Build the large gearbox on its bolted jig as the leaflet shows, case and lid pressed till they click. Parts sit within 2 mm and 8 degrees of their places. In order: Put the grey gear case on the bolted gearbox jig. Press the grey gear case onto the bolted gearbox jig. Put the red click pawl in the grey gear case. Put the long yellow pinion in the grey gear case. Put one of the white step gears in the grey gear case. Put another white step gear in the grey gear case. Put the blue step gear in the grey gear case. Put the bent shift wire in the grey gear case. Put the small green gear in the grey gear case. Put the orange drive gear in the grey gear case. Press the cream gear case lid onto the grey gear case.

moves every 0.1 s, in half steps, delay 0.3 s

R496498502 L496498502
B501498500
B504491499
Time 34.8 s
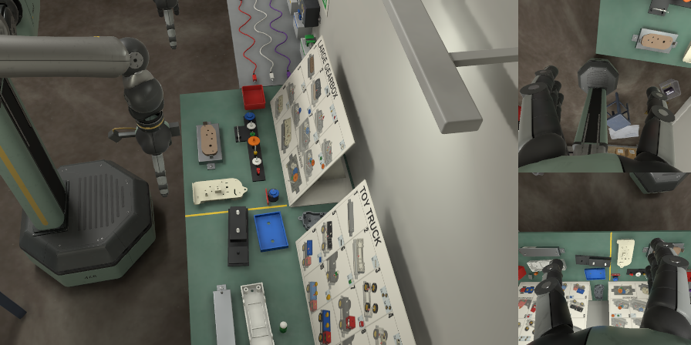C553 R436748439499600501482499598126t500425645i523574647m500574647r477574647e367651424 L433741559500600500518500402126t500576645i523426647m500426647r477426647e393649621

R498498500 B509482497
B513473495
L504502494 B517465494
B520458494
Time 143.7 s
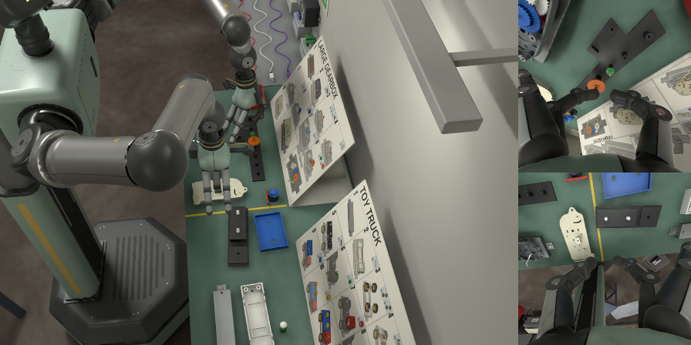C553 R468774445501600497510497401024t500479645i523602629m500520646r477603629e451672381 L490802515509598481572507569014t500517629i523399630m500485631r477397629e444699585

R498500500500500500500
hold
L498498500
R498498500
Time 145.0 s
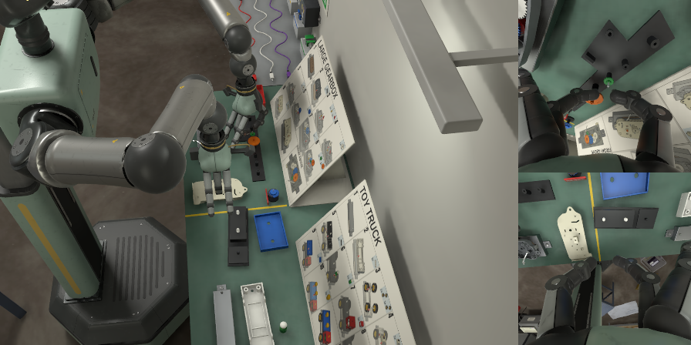C553 R468773445501600497511497401024t500479645i523602629m500520646r477603629e451672381 L490806516509598480572507569014t500517629i523399630m500485631r477397629e444702585

L500516502
L500520502e508508490
L500516502
L498508500
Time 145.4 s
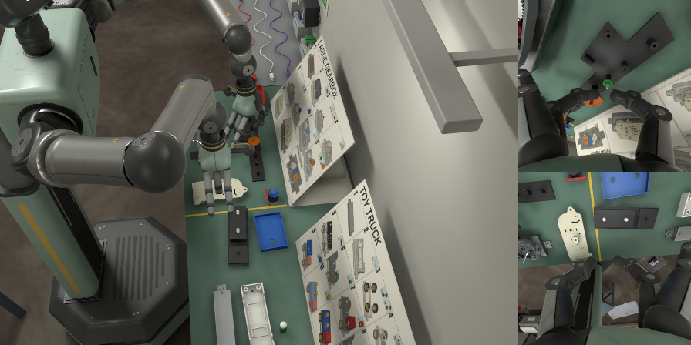C553 R468773445501600497511497401024t500479645i523602629m500520646r477603629e451672381 L490808516509598480572507569014t500517629i523399630m500485631r477397629e445703585

hold
hold
Lt500498500m500502500
Lt500495500m500505500
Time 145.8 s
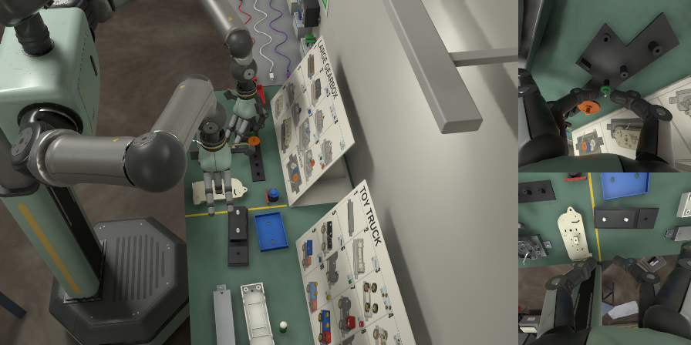C553 R468773445501600497511497401024t500479645i523602629m500520646r477603629e451672381 L490810516509598480572507569014t500517629i523399630m500485631r477397629e445703584

hold
Lt500496500m500505500
Lt500496500m500505500
Lt500496500m500505500
Lt500499500m500505500
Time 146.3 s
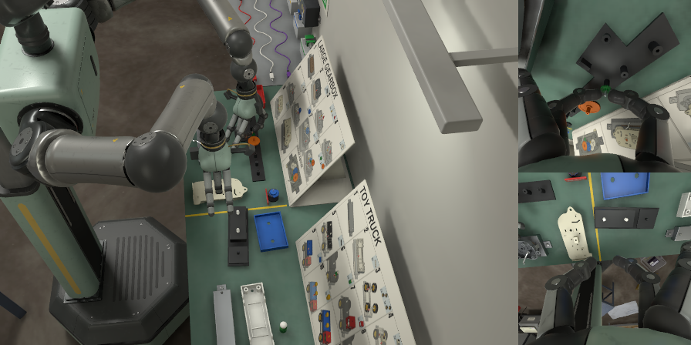C553 R468773445501600497511497401024t500479645i523602629m500520646r477603629e451672381 L490810516509598480572507569005t500512629i523399630m500490631r477397629e445703584

Lt500501499i500500499m500501499r500501501
Li500501501r500502502
Lt500500499
Lt500498499m500501499r500502502
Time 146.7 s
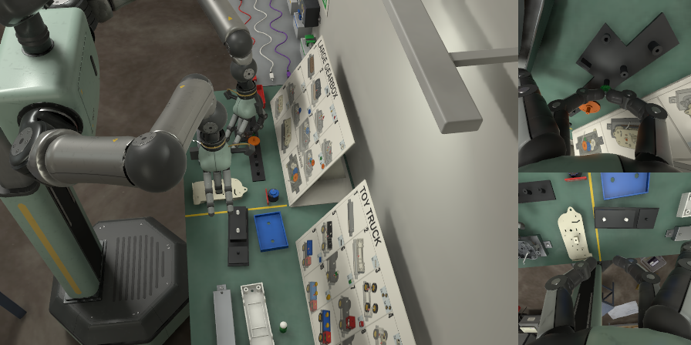C553 R468773445501600497511497401024t500479645i523602629m500520646r477603629e451672381 L490810516509598480572507569001t500512630i523399631m500493631r477397629e445703584

hold
Li500501500
hold
L498492500
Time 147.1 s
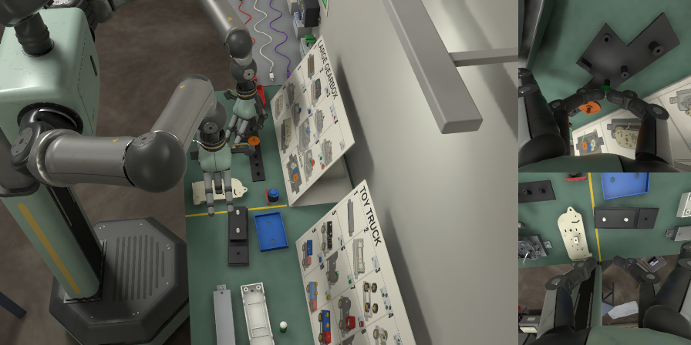C553 R468773445501600497511497401024t500479645i523602629m500520646r477603629e451672381 L490810516509598480572507569001t500512629i523400631m500493630r477400631e445703584

L498484500i500502501
L498478500
L498474500
L498462500
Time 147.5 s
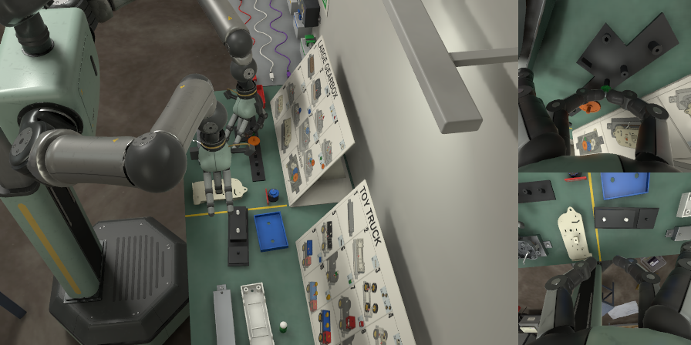C553 R468773445501600497511497401024t500479645i523602629m500520646r477603629e451672381 L490809516509598480572507569001t500512629i523402632m500493630r477400632e445702584

L494448498
L470440493500514502500
L440446486500532500500
L413466478500546500500e484470510
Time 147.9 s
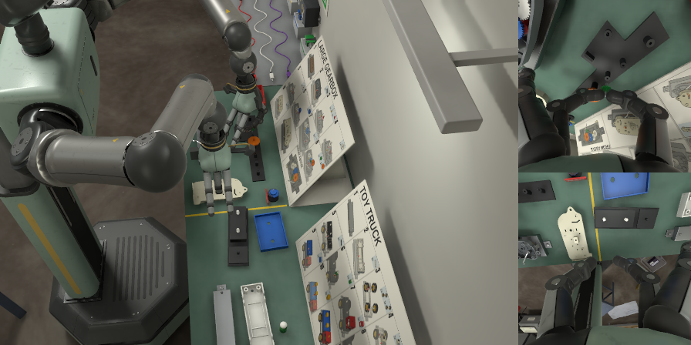C553 R468773445501600497511497401024t500479645i523602629m500520646r477603629e451672381 L490803516509598480572507569001t500511629i523403633m500493630r477400632e444700585

L397488477500552500500e488480506
L391498475500556502500e494490502
L395500475500556502500e500494498
L409506477500548500500e506498492
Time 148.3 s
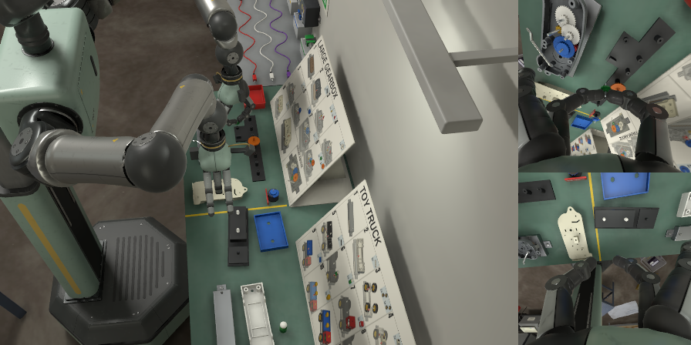C553 R468773445501600497511497401024t500479645i523602629m500520646r477603629e451672381 L473794512503598479590507544001t500511629i523403633m500493630r477400632e440692588

L425516482500538500500e510506490
L456522489500524502500
L482524497
L496516500
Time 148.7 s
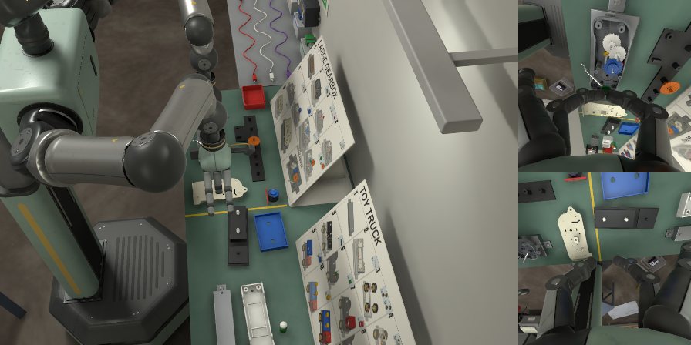C553 R468773445501600497511497401024t500479645i523602629m500520646r477603629e451672381 L453795507495598479599507510001t500511629i523403633m500493630r477400632e440692587

hold
hold
hold
hold
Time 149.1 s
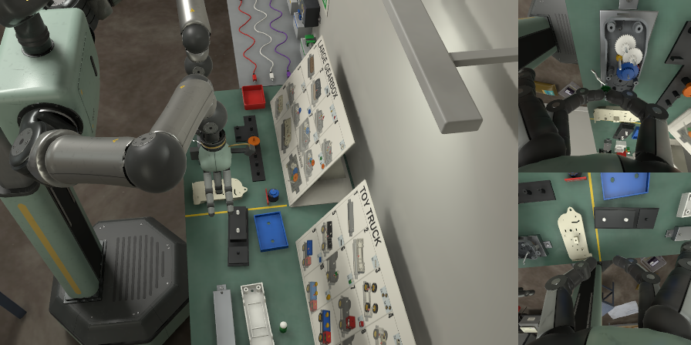C553 R468773445500600497511497401024t500479645i523602629m500520646r477603629e451672381 L451799507494598479600508505001t500511629i523403633m500493630r477400632e441694587

hold
hold
L498500500
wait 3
L498502502
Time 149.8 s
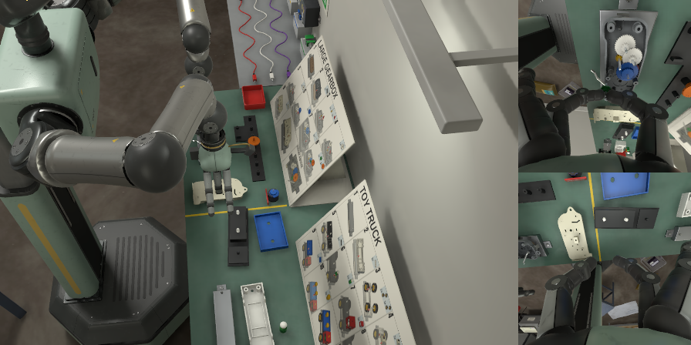C553 R468773445501600497511497401024t500479645i523602629m500520646r477603629e451672381 L451799507494598479600508506001t500511629i523403633m500493630r477400632e441694587

L500506504498500500500
L500508504
L500508504498500500500
hold
hold
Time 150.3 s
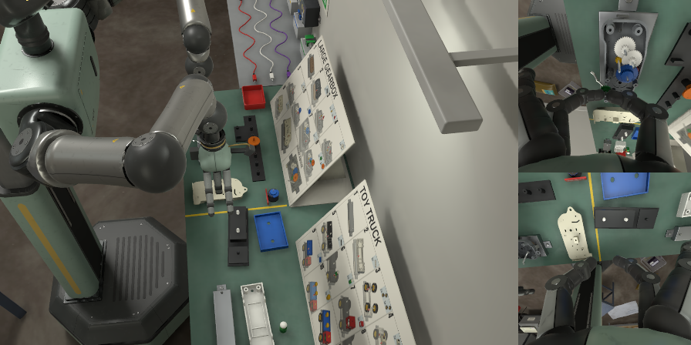C553 R468773445501600497511497401024t500479645i523602629m500520646r477603629e451672381 L452800508494597479600508505001t500511629i523403633m500493630r477400632e441695587

hold
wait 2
L498500498502500498500
L498500496
L498500496502500498500
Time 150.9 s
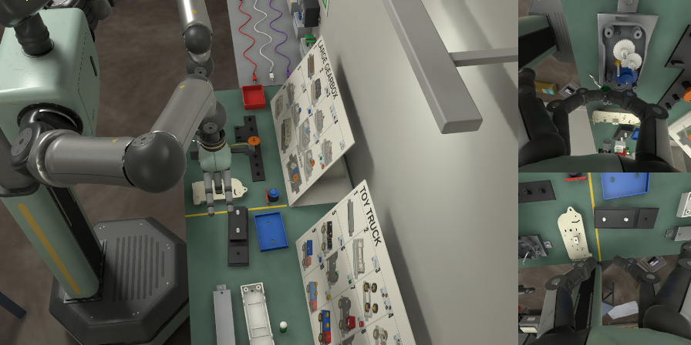C553 R468773445501600497511497401024t500479645i523602629m500520646r477603629e451672381 L452801508493597478600508505001t500511629i523403633m500493630r477400632e441696588

L498502498
L498502498
L498502500
L498502500
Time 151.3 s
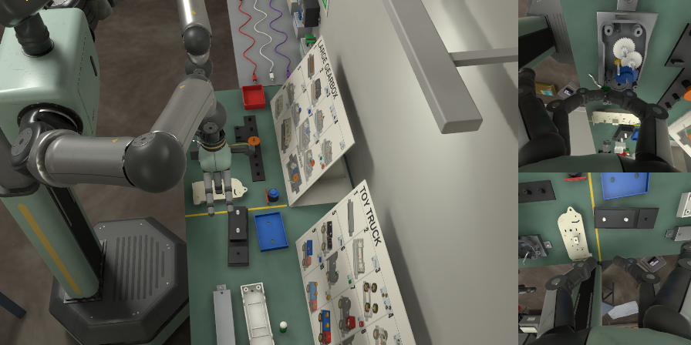C553 R468773445501600497511497401024t500479645i523602629m500520646r477603629e451672381 L452801507495598479600507506001t500511629i523403633m500493630r477400632e442696587

L498502500
hold
hold
hold
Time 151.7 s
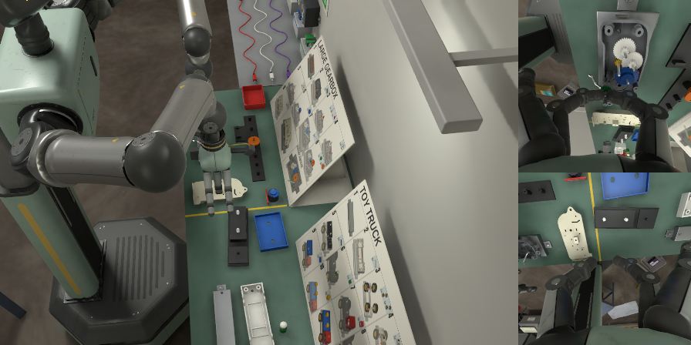C553 R468773445501600497511497401024t500479645i523602629m500520646r477603629e451672381 L452802507495598479600507506001t500511629i523403633m500493630r477400632e442696586

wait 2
L498502500
L498506500
L498508500
L498508500t500499500m500502499
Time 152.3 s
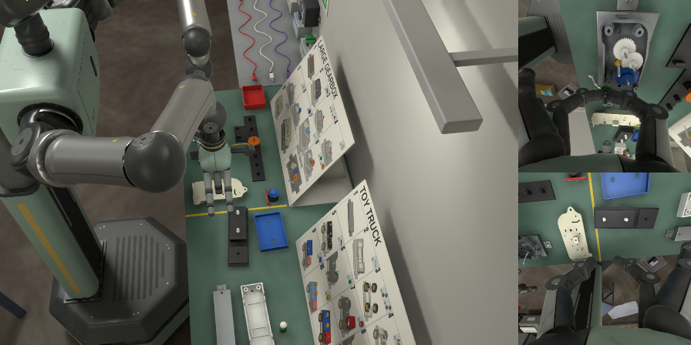C553 R468773445501600497511497401024t500479645i523602629m500520646r477603629e451672381 L452802507495598479600507506001t500511629i523403633m500493630r477400632e442696586

Lm500501500
Lt500501500m500499500
hold
Lt500502500m500498500
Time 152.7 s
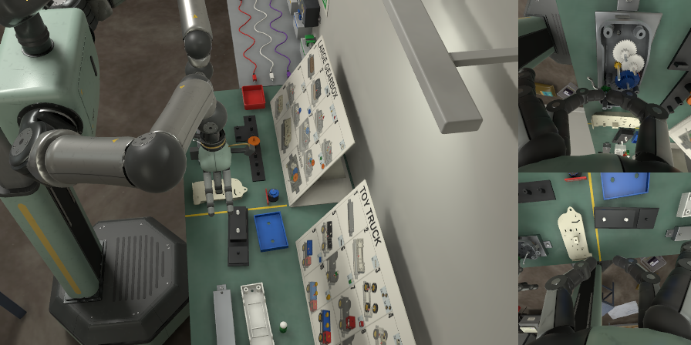C553 R468773445501600497511497401024t500479645i523602629m500520646r477603629e451672381 L452804507495598479600507506001t500511629i523403633m500493631r477400632e443698586

Lt500502500
Lt500504500i500498499m500495500r500499499
Lt500504500i500496498m500495500r500498498
Lt500503500i500496497
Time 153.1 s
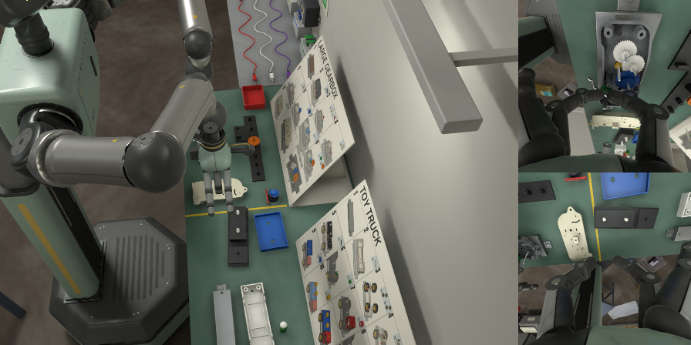C553 R468773445501600497511497401024t500479645i523602629m500520646r477603629e451672381 L452804507495598479600507506004t500513629i523403633m500491631r477400632e443697586

Lt500501500i500497498m500497500r500497497
Li500498498
Lr500496496
hold
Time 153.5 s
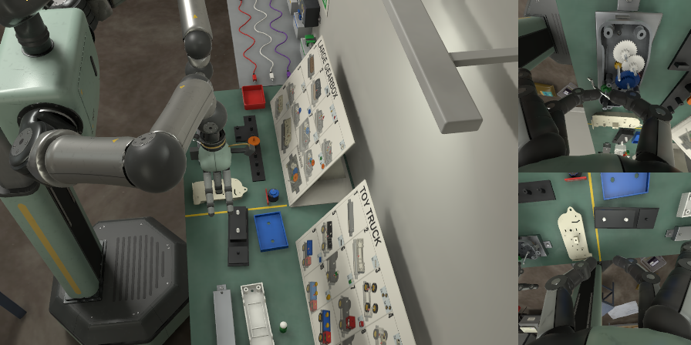C553 R468773445501600497511497401024t500479645i523602629m500520646r477603629e451672381 L452804507495598479600507506013t500516629i523398630m500486631r477400632e443697586

Lr500497498
hold
Lr500497497
hold
L498496500r500499499
L498486500
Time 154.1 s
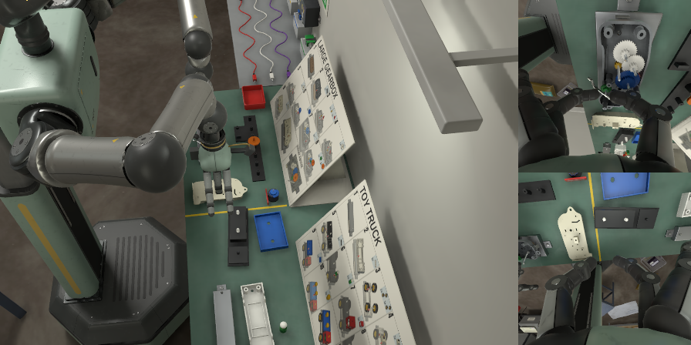C553 R468773445501600497511497401024t500479645i523602629m500520646r477603629e451672381 L452804507495598479600507506013t500516629i523398629m500485631r477399630e443697586

L502474500500498500500t500502500m500499500
L526468499504484500500
L554468498510466502500e511472474
L580480496514450504500e525482455
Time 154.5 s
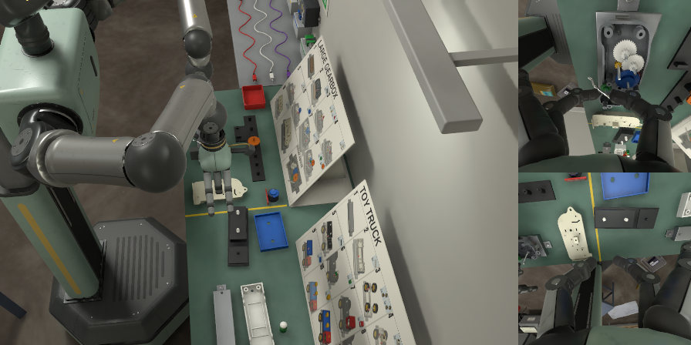C553 R468773445501600497511497401024t500479645i523602629m500520646r477603629e451672381 L452802507495598479600507506013t500516629i523398629m500485631r477397629e442696587

L598492495514440506500e532496443
L604498497514436508500e536504435
L606500499514436510500e536506431
L592510497512444510500
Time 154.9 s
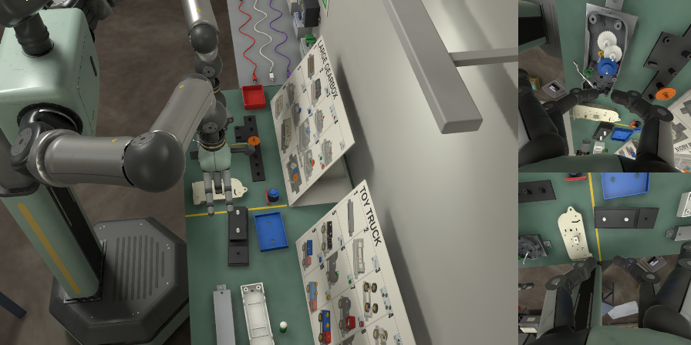C553 R468773445501600497511497401024t500479645i523602629m500520646r477603629e451672381 L465797507498599486594507534016t500518629i523398629m500484631r477397629e446692579

L574520498510454508500
L544526501506472504500
L514526502
hold
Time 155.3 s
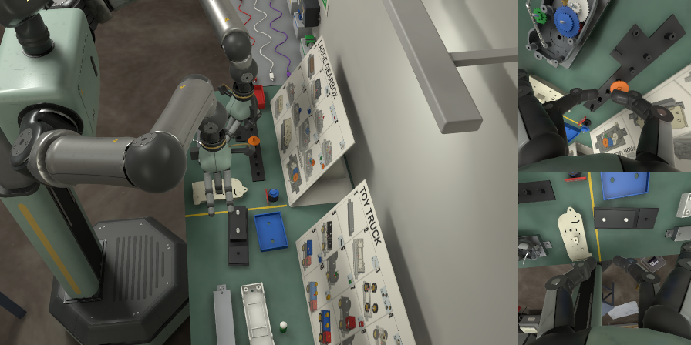C553 R468773445501600497511497401024t500479645i523602629m500520646r477603629e451672381 L487799506494600494569508572016t500518629i523398629m500484631r477397629e453695565

L496504500500500498500
hold
L498498500
hold
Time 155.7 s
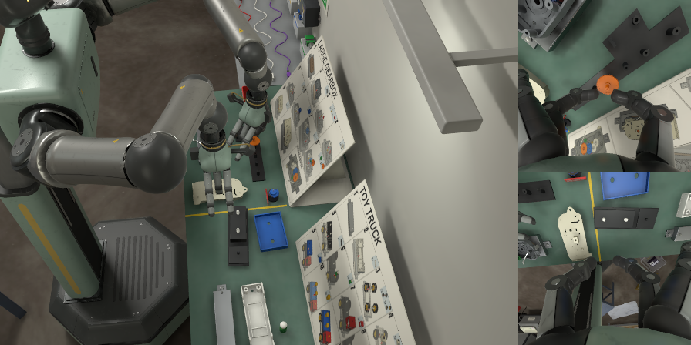C553 R468773445501600497511497401024t500479645i523602629m500520646r477603629e451672381 L491803507494600495563508577016t500518629i523398629m500484631r477397629e454698563

L498498502
hold
hold
hold
L498508502
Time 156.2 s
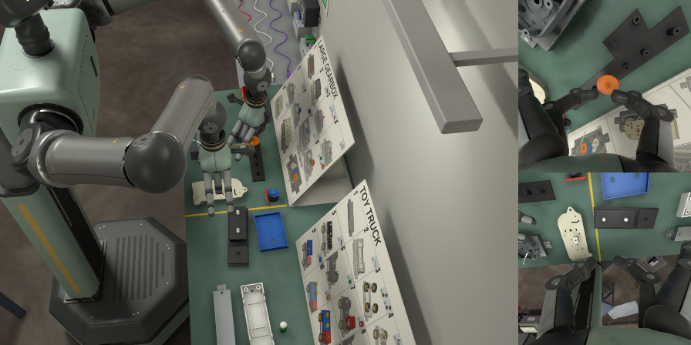C553 R468773445501600497511497401024t500479645i523602629m500520646r477603629e451672381 L491803507494600495563507578016t500518629i523398629m500484631r477397629e454698563

L498516502
L498518502
L498516502
L498510502
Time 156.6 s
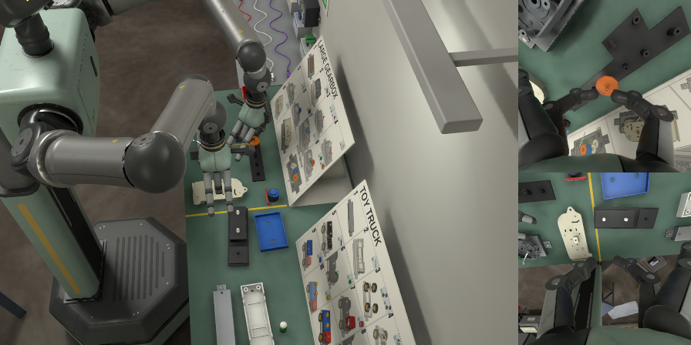C553 R468773445501600497511497401024t500479645i523602629m500520646r477603629e451672381 L491805507494600495563507578016t500518629i523398629m500484631r477397629e455699563

hold
hold
Lt500496500m500503500
Lt500495500m500505500
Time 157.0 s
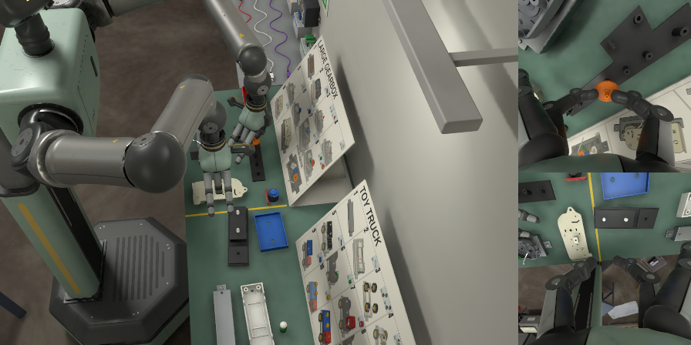C553 R468773445501600497511497401024t500479645i523602629m500520646r477603629e451672381 L491808507494600495563507578016t500518629i523398629m500484631r477397629e455701563

Lt500495500
Lt500496500m500505500
Lt500497500m500505500
Lt500500501m500505500
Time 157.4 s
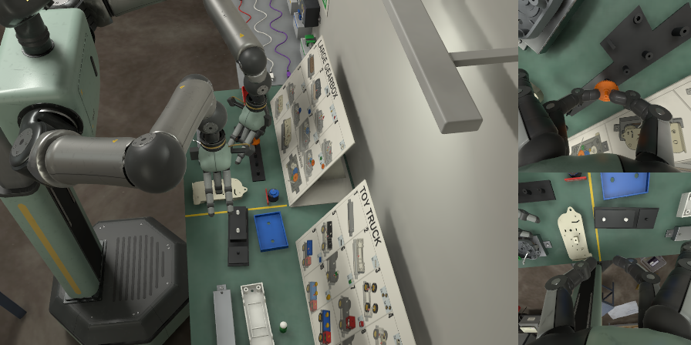C553 R468773445501600497511497401024t500479645i523602629m500520646r477603629e451672381 L491808507494600495563507578008t500514628i523398629m500488631r477397629e455701563

Lt500501500m500501499
Li500502502m500501498r500502502
Li500503503r500504503
Lt500499500i500504504m500502500r500504504
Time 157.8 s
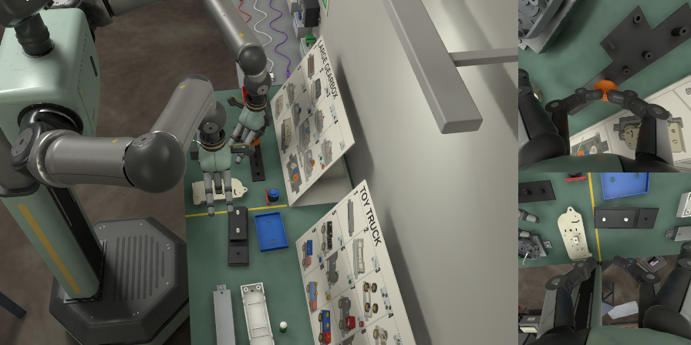C553 R468773445501600497511497401024t500479645i523602629m500520646r477603629e451672381 L491807507494600495563507578004t500513629i523398629m500491631r477397629e455701563

Lr500504503
Li500501501
Lr500501500
L498496500
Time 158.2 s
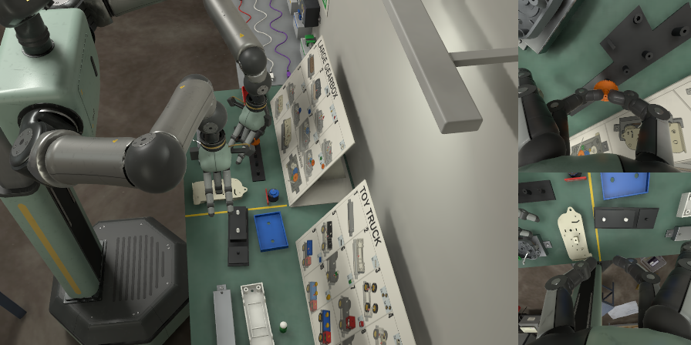C553 R468773445501600497511497401024t500479645i523602629m500520646r477603629e451672381 L491807507494600495563507578004t500513629i523401632m500492630r477400632e455701563

L498490500r500495496
L498482500
L498474500
L494458500500502500500t500498499
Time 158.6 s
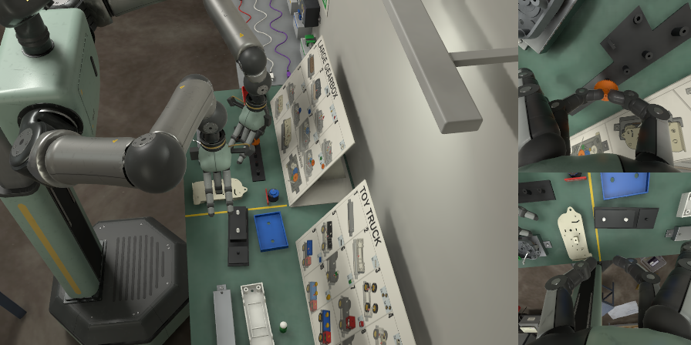C553 R468773445501600497511497401024t500479645i523602629m500520646r477603629e451672381 L491807507494600495563507578004t500513629i523401632m500492631r477405636e455700563

L488438500500506500500
L468440499500520500500e486456510
L434462496500542500500e484462516
L410482495498556500500e485470518
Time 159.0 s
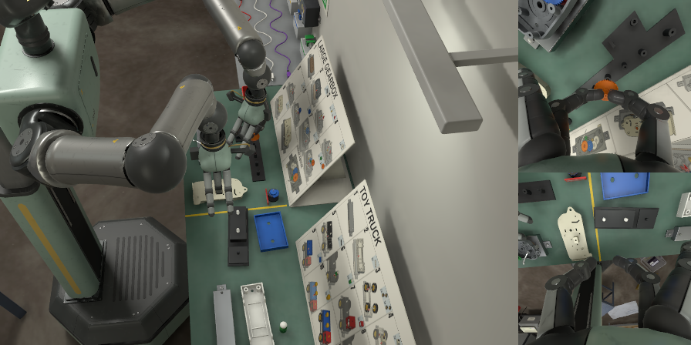C553 R468773445500600497511497401024t500479645i523602629m500520646r477603629e451672381 L490798507494600495564507576004t500513629i523401632m500492631r477403634e453695565

L402494495498562502500e488480514
L400498495500562502500
L408500495500558500500
L428512496500546502500
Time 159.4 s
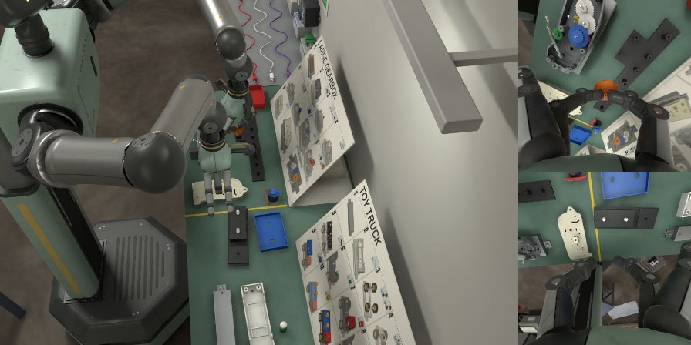C553 R468773445501600497511497401024t500479645i523602629m500520646r477603629e451672381 L473793506493600497588508547004t500513629i523401632m500492631r477402634e450688569

L460528497500526502500
L484534498500510502500
L494530500
L498520500
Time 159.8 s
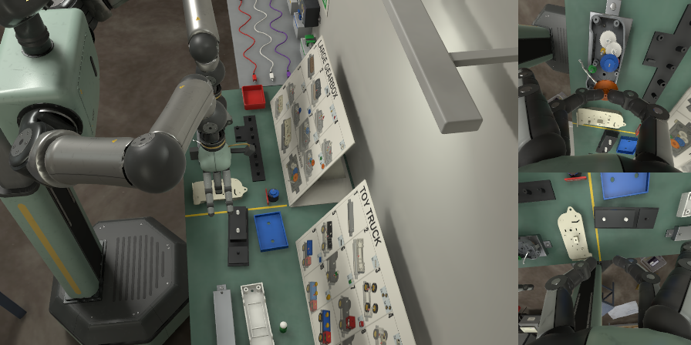C553 R468773445501600497511497401024t500479645i523602629m500520646r477603629e451672381 L458796505492600500599508515004t500513629i523401632m500492631r477402634e450688569

hold
hold
hold
hold
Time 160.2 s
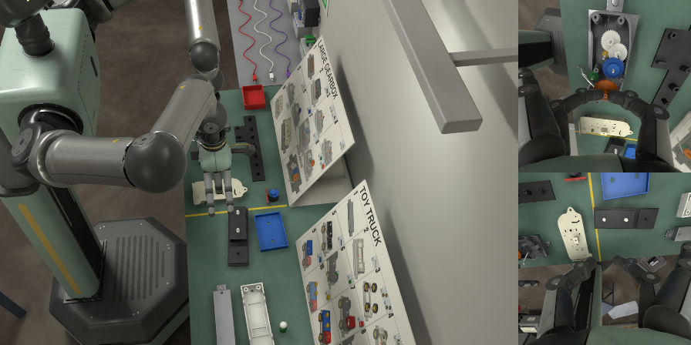C553 R468774445500600497511497401024t500479645i523602629m500520646r477603629e451672381 L457801505491600500599509514004t500513629i523401632m500492631r477402634e451691568

hold
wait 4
L498504502500500498500
L498510502
L498512502498500498500
